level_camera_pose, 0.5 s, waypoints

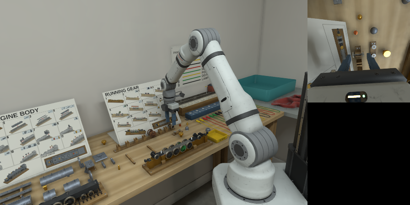R 58 488 1050, 1 100 -1, 54 -1 -84, 49. Base. Camera 1403, -3 33 94, 100 9 0
R514622513501600499554499416049 B500500500

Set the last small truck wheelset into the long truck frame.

R514628513500600500554500416046
